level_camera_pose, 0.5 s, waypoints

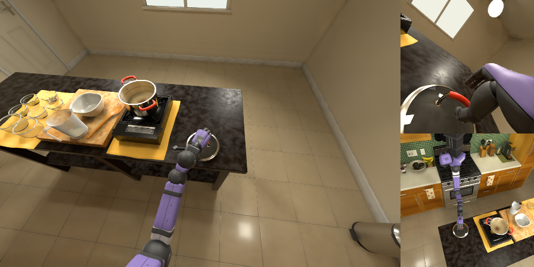R 9 656 379, 18 90 39, 37 -43 83, 55, tips 15 13 122, 21 83 123, 4 83 123, -12 84 120, -28 85 106. Base. Head 55 58. Camera 1678, 0 85 53, 100 0 0
R502664345518590539537457583055t500500500i500500500m500500500r500500500l500500500 B500500500 E500500

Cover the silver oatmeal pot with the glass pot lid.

R502670345518590539537457582055t501500499
